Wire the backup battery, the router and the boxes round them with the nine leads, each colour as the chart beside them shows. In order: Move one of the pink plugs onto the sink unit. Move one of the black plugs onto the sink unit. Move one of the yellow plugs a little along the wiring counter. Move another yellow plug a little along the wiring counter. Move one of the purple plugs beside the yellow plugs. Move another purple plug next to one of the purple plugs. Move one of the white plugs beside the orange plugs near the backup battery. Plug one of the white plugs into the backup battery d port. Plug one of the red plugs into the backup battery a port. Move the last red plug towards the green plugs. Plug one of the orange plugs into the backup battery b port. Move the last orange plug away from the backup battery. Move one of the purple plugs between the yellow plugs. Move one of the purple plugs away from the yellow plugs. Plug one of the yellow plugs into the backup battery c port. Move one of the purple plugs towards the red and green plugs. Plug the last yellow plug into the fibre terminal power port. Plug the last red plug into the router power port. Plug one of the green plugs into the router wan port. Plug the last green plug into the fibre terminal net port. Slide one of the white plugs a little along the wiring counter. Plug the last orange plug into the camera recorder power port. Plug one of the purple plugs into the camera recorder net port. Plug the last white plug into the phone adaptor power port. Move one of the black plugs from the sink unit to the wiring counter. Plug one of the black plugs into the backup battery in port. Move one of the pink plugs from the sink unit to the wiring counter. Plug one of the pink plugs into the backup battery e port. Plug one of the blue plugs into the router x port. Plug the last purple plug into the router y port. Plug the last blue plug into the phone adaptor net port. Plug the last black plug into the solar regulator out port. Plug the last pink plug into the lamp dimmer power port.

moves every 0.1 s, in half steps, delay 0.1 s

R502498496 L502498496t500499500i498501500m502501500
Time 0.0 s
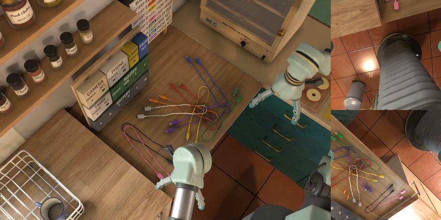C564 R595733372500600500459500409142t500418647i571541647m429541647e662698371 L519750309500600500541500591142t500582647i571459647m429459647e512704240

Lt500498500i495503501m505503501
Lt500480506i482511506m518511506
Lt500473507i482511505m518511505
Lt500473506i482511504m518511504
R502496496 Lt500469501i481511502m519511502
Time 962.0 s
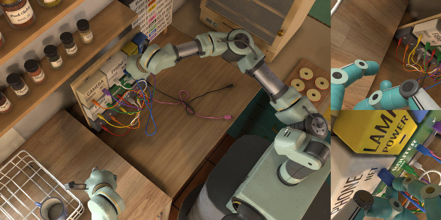C564 R469760419457583535565556449026t500528602i509515647m493515647e562716417 L449759320472576558466436569029t500471602i517491646m483491646e475747225

R496506511
R505510503
R515514496e513492510
R519514492
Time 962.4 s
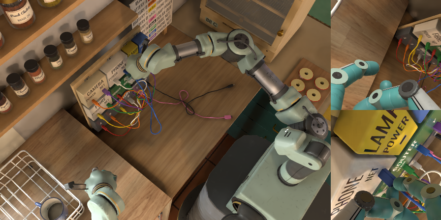C564 R470761419457583536565556449023t500529602i509513647m493512646e563716418 L449759320472577558466436569029t500471602i517491646m483491646e475747225

R518510493
hold
Ri490497495m509498496
Rt500500501
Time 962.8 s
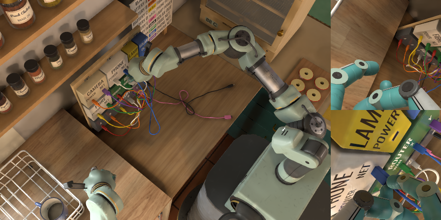C564 R471762418456582536564557449015t500529602i508505646m493504645e565714419 L448760320472577558466436569029t500471602i517491646m483491646e476747225

R504498499i491497495m509500496
Rt500499498i491495495
Ri507504499m493504499
hold
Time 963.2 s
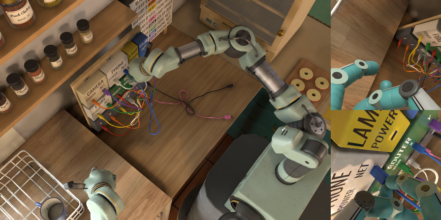C564 R472763418456582536564557449014t500528601i508504645m493504645e565714419 L449760320472577558466436569029t500471602i517491646m483491646e476747225

hold
Ri505503502m495502502
Ri500500502m499500502
Rt500500501i498499502m501499502
hold
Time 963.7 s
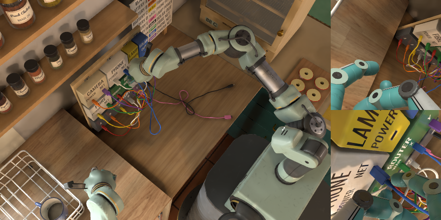C564 R472763418456582536564557449024t500528600i514508646m486508646e565714419 L449760320472577558466436569029t500471602i517491646m483491646e476747225

Rt500501502
hold
hold
R507488496
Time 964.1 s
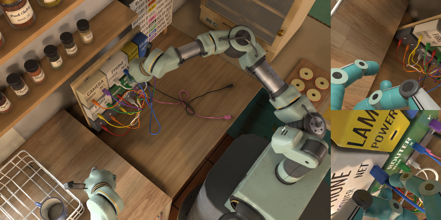C564 R472763418456582536564557449022t500529602i512507646m488507646e565714419 L449760320472577558466436569029t500471602i517491646m483491646e476747225

R513478494
R525460489500504500500t500500499
R539450488500508500500t500499498
R559452492500518500500t500499499
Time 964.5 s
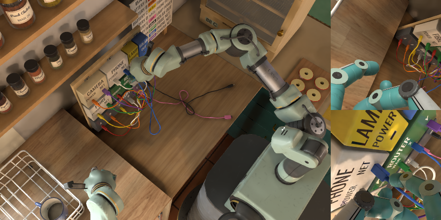C564 R474758416456582537563557448022t500528601i512507646m488507646e567711419 L449760320472577558466436569029t500471602i517491646m483491646e476747225

R578466503500528500500
R594484515501538502500t500500501
R604500525501546502500
R609512531501550502500t500501501
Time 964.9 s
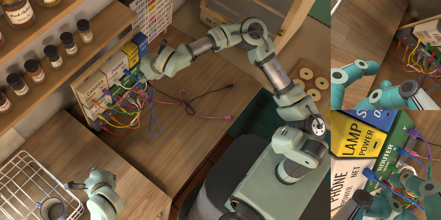C564 R487754418463581545553558438021t500528601i512507646m488507646e575703420 L449759320472577558466436569029t500471602i517491646m483491646e476747225

R611518532501552502500
R611524532501554502500
R609528531503554500500t500500498
R608534529502554499500t500499498
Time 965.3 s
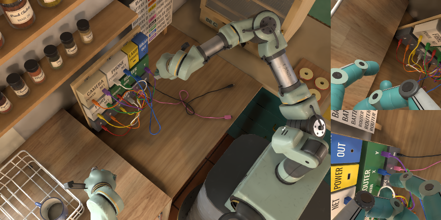C564 R505758423476581554532559426022t500529602i512507646m488507646e582696420 L449760320472577558466436569029t500471602i517491646m483491646e476747225

R607538531502554499500
R605542529500554500500
R604544530501554502500
R603548529503554500500t500500501
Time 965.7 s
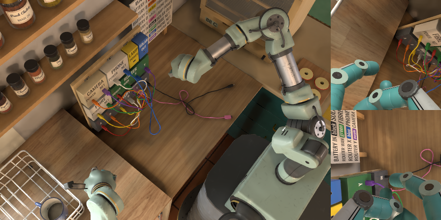C564 R522765428493580559509560420021t500528600i512507646m488507646e587692420 L449760320472577558466436569029t500471602i517491646m483491646e476747225

R600552529502554499500
R598556527502552499500t500501502e507520520
R596558527502552499500e510540536
R594562528502552499500e513558549
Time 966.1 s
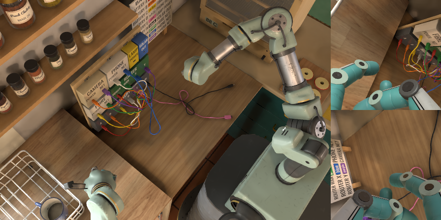C564 R538774433510579560486561422022t500528602i512507646m488507646e589693422 L449760320472577558466436569029t500471602i517491646m483491646e476747225

R591566528502554499500t500500498e510558546
R588570528502554499500e510562546
R586574525503554497500t500499498e510568546
R582578523503552497500e514580551
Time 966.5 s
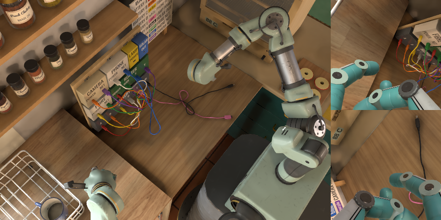C564 R552785437528579555464562430022t500528600i512507646m488507646e592703430 L449759320472577558466436569029t500471602i517491646m483491646e476747225

R579582523503552497500e516588550
R573586522502552499500t500500501e515588545
R568590522502554499500e515592542
R561596520502552499500t500501502e514596538
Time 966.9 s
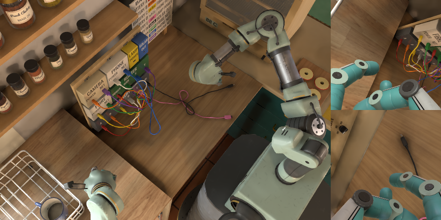C564 R564799441544578545446563444021t500528601i512507646m488507646e594716437 L449759320472577558466436569029t500471602i517491646m483491646e476747225

R553598516502552499500e510604534
R543598514502548499500e505594525
R532590510502544499500t500499498e494582515
R521570506502534499500e495564509
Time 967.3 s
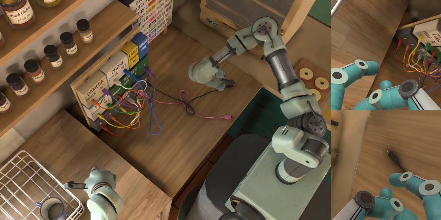C564 R572814443555577532434564461022t500529602i512507646m488507646e596731442 L449760320472577558466436569029t500471602i517491646m483491646e476747225

R514548504502524499500e498548507
R507526502501514502500
hold
Rt500500501
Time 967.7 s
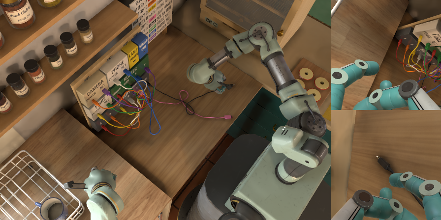C564 R573821443559576526430564469021t500528600i512507646m488507646e596737443 L449759320472577558466436569029t500471602i517491646m483491646e476747225

hold
Rt500501502
Rt500501502
hold
Rt500500498
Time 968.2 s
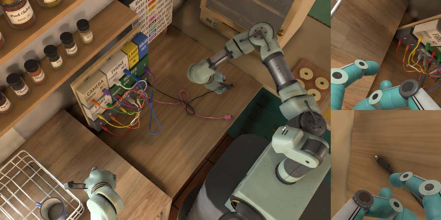C564 R573821443559577526430564469022t500528602i512507646m488507646e596737443 L449760320472577558466436569029t500471602i517491646m483491646e476747225

R502498499
Rt500499498
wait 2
Rt500500501
hold
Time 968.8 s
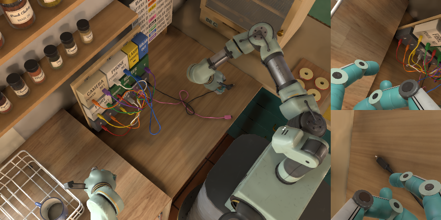C564 R573821443559577526430564469021t500528600i512507646m488507646e596737443 L449760320472577558466436569029t500471602i517491646m483491646e476747225

Rt500501502
R507502502
R514510504500502500500
R526522509t500499498
R536534512499504498500
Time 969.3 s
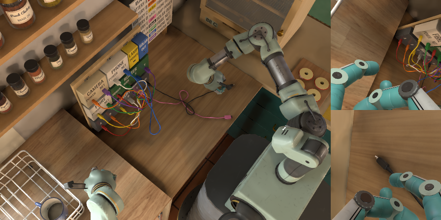C564 R574822443559577526430564470022t500529602i512507646m488507646e597738443 L449760320472577558466436569029t500471602i517491646m483491646e476747225

R537540513500504500500
R529540510500504500500
R521532509
R515520506t500500501
